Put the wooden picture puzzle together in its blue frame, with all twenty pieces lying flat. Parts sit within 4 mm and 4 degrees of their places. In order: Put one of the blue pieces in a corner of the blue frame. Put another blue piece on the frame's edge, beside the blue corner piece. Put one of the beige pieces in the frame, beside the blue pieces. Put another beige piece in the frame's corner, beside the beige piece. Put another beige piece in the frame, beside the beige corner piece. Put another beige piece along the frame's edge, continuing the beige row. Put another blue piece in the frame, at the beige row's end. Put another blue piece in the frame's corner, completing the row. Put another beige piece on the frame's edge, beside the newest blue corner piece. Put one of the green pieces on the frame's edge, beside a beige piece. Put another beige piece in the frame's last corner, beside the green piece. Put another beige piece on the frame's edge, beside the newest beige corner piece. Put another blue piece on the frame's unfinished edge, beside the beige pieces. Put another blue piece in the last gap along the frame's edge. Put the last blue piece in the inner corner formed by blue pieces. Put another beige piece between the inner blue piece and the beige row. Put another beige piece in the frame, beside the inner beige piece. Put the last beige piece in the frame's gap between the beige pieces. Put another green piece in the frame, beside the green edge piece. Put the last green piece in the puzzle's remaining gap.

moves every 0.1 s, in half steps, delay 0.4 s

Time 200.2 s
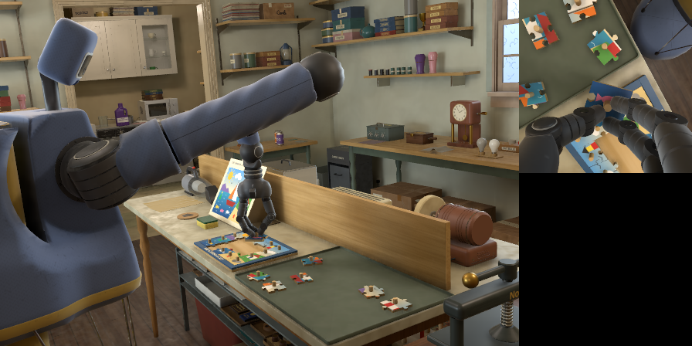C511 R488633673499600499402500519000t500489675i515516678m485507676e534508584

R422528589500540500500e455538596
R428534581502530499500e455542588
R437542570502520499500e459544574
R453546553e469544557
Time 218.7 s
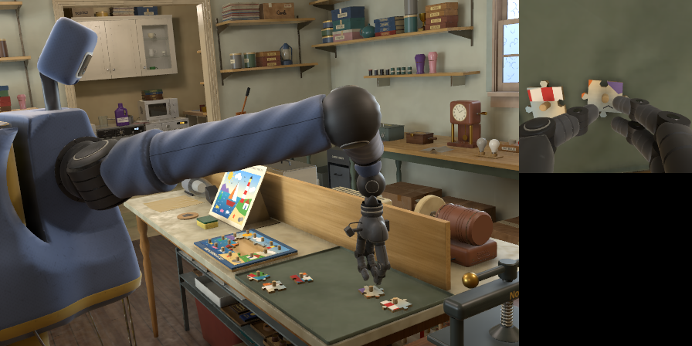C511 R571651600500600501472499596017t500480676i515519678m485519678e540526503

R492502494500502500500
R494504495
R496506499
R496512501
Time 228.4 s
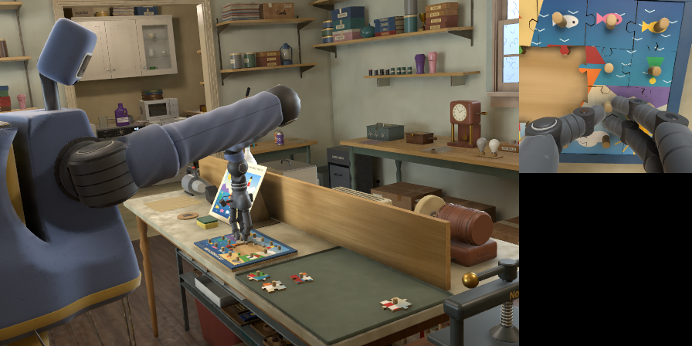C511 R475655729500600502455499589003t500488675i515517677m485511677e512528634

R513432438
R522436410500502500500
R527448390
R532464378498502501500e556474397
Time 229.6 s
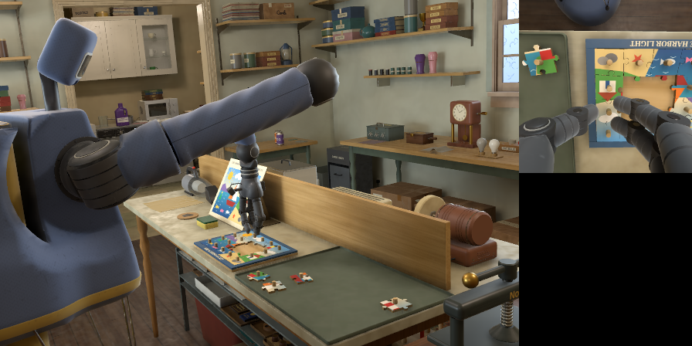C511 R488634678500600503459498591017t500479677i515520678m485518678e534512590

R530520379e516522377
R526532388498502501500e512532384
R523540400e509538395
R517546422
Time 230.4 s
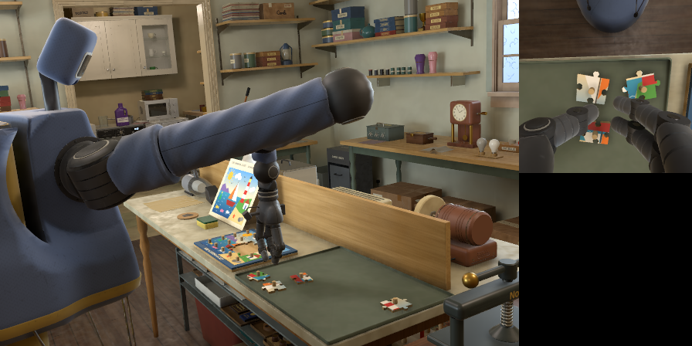C511 R501642627499600502462498592017t500479677i515519678m485518678e544518536

hold
hold
R498496499
hold
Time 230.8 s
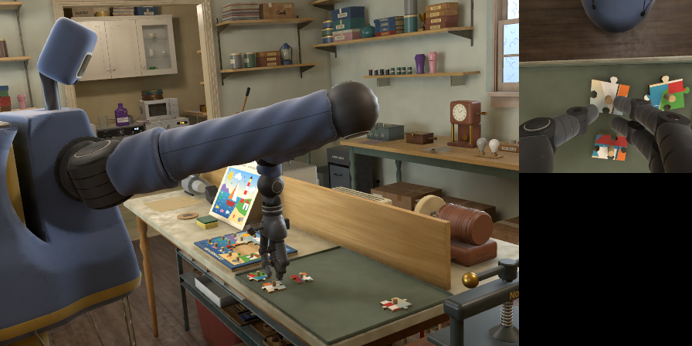C511 R503651621499600501462499592017t500479677i515519678m485518678e545525529

hold
hold
R496498501
hold
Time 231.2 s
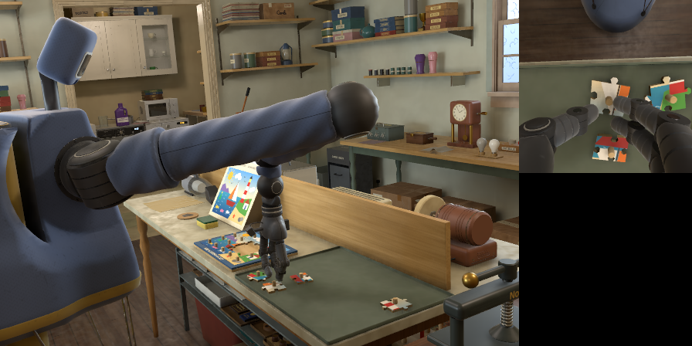C511 R503651621500600501462499592017t500479677i515519678m485518678e545525529

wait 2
R497498505
R496502507498502501500
R497504505
R498504501
R498510499
R496516499
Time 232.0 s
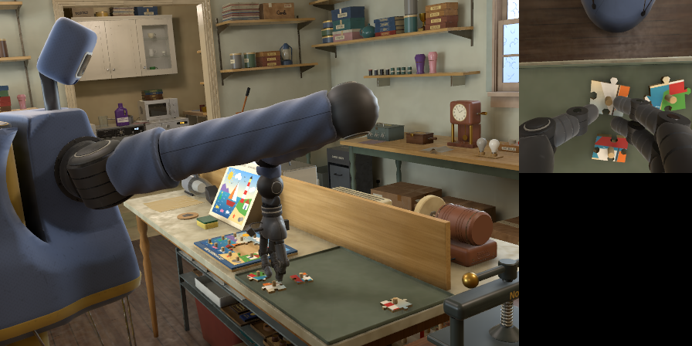C511 R503651621500600501462499592017t500479677i515519678m485518678e545526530

R496516501e502508499
R498512501
R498508501
R498504501t500504500i500495500m500497501
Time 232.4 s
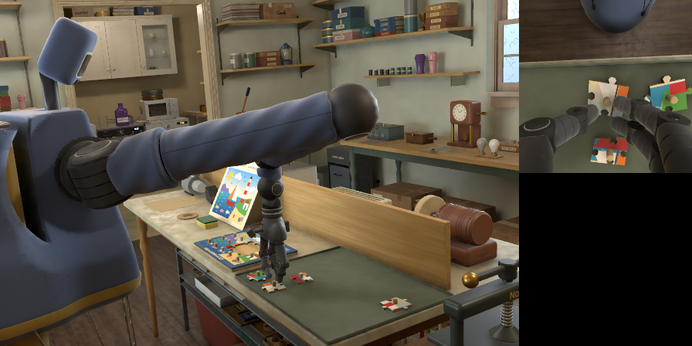C511 R503653622499600500463499593017t500479677i515519678m485518678e545527532

R498500501t500505500i500494500m500496501
Rt500505500i500494500m500495500
Rt500505500i500494500m500494500
Rt500505500i500494500m500494500
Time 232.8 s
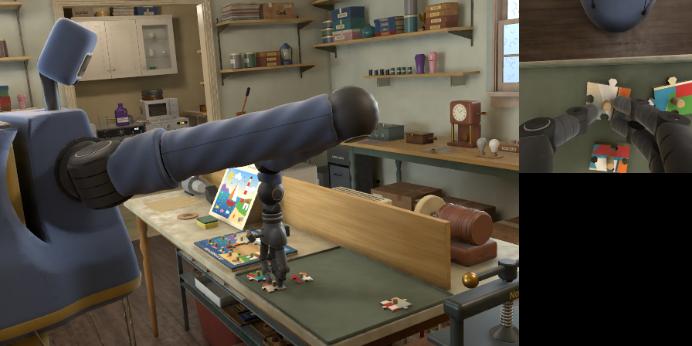C511 R503656622499600500463499593017t500479677i515519678m485518678e546528533

Rt500501500i500499500m500494500
Rt500502499i500497498m500499499
Rt500505497i500495497m500498498
Ri500494497
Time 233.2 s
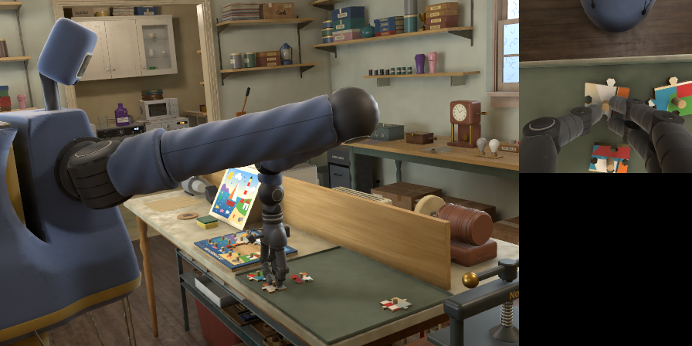C511 R503657622499600500463499593006t500485677i515514679m485513678e546528533

R496494501t500505498i500494498m500498499
R496488501
R498480499
R498474499
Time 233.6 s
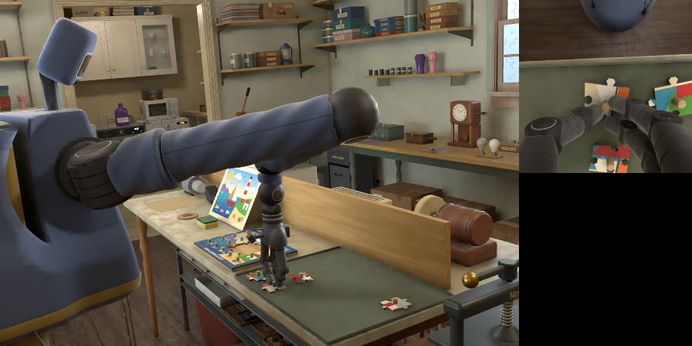C511 R503657622499600500463499593002t500486677i515513678m485509678e546528533

R498472501
R496476501
R496482501
R498488501
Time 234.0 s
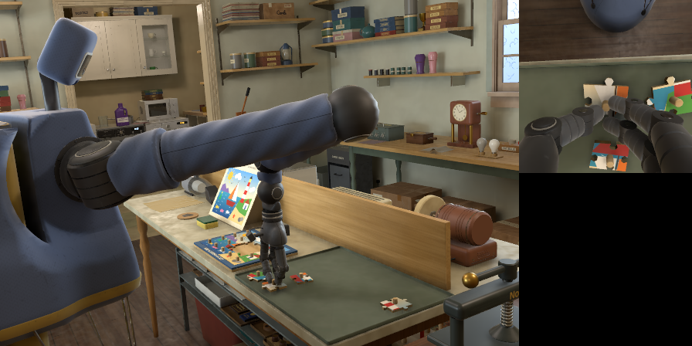C511 R503655622499600501463499593001t500487676i515513678m485507677e545527532

hold
hold
hold
R495480506
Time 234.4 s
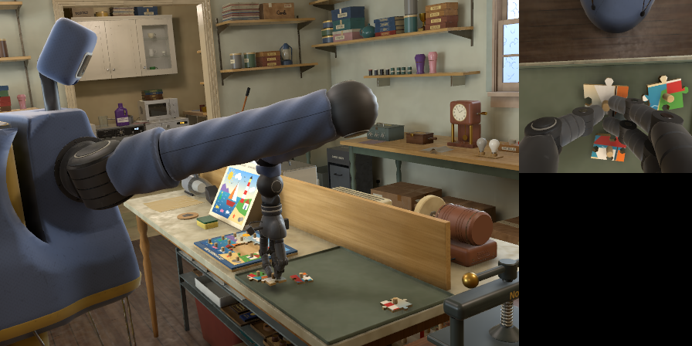C511 R503650622499600501463499593001t500487676i515513678m485507677e545525531

R494460516
R489444541499498498500e493464535
R483438570e493454562
R478446596500496500500e491460586
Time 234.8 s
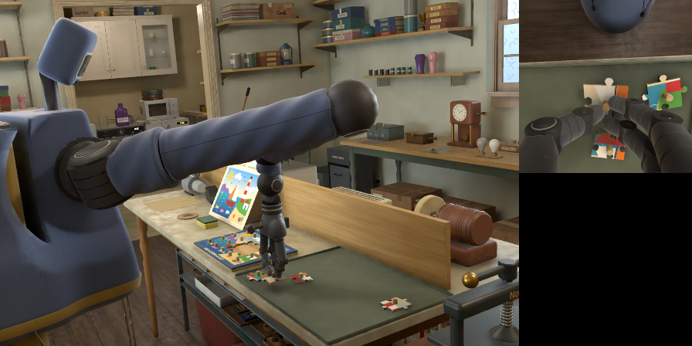C511 R503649622499600500463499593001t500487676i515513678m485507677e545524531

R475458615500494500500e491472605
R471476623500494500500e488486618
R470488625500494500500e484492619
R470494625502494499500e479498616
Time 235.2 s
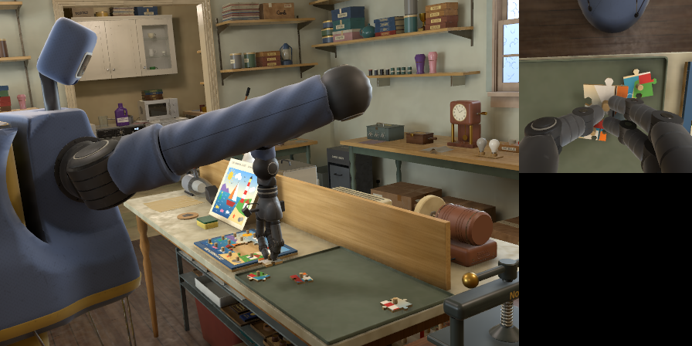C511 R500638633500600501461499592001t500487676i515513678m485507677e543517539

R469496623502494499500e476500611
R469500623502494499500e471506610
R470506625502494499500e468516611
R470516625502494499500e465520608
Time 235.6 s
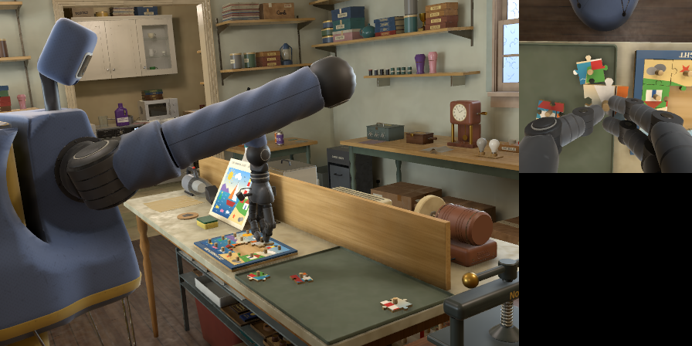C511 R495633661499600500457500590001t500487676i515513678m485507677e540511566

R472524618504496499500e461526603
R473536610504496499500e463534594
R476544596e464540585
R484548573e473540564
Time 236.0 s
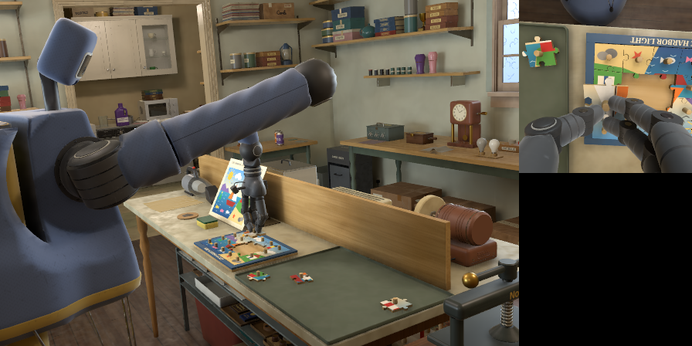C511 R488634688499600500453500588001t500487676i515513678m485507677e533512593

R487550549
R493542525
R496530509
R499514502
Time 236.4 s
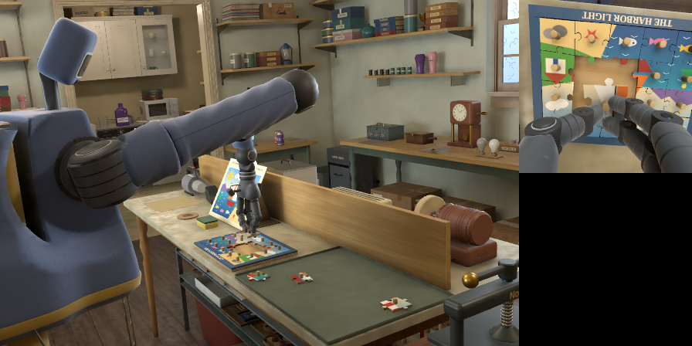C511 R483643711499600500451499587001t500487676i515513678m485507677e523518615

R498504501
hold
hold
hold
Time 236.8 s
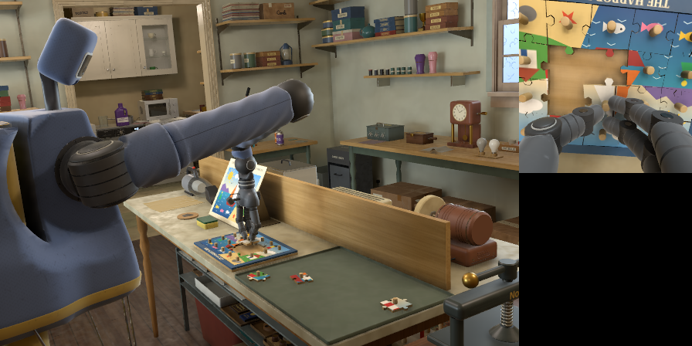C511 R482651717499600501451499587001t500487676i515513678m485507677e520525622

hold
R499498498
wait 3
R498500501
R498502501
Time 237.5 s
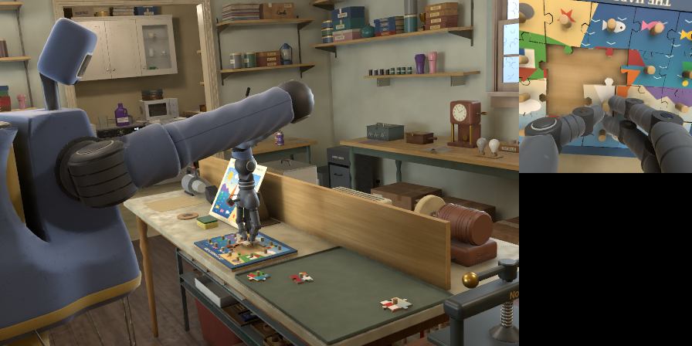C511 R482652717499600502451498587001t500487676i515513678m485507677e521525622

R498502501502500501500
R498502501
R498502499500500500500
R498502501
R498504501
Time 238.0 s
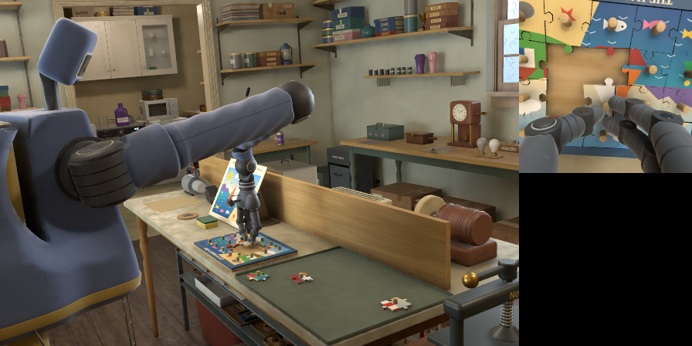C511 R483652717499600502451498587001t500487676i515513678m485507677e521526622

R498504501
R498504501
R498504501
R496504499
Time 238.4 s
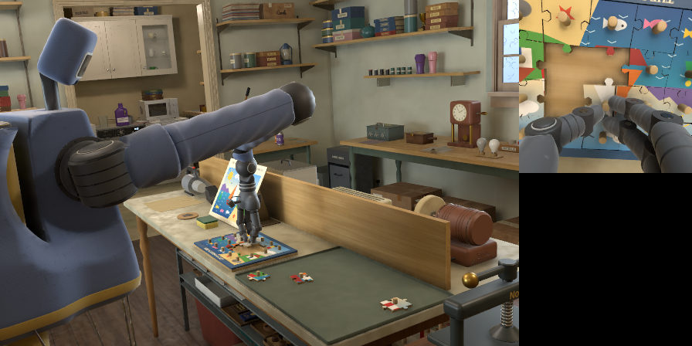C511 R483654717499600502451497587001t500487676i515513678m485507677e521527622

hold
hold
hold
R498502501
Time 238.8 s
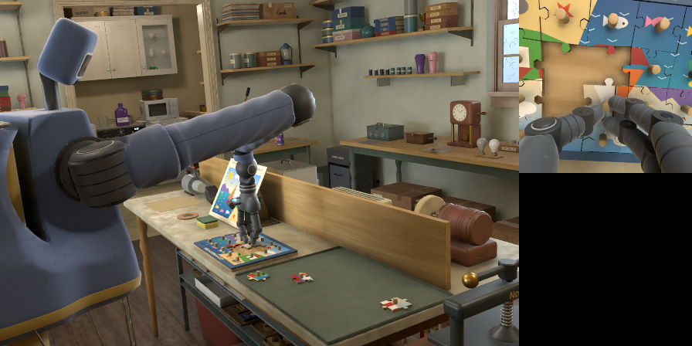C511 R483655717499600502451498587001t500487676i515513678m485507677e521528622

R498504501t500503499i500495498
Rt500501500i500498500
R498506501t500499500i500501500m500501500
R498504501t500497500i500502500m500503500
R498502501t500496500i500504500m500504500
R498498501t500495500i500505500m500505500
R498490499t500492501i500507500m500508501
R499474496t500492501i500505500m500507501e500482494
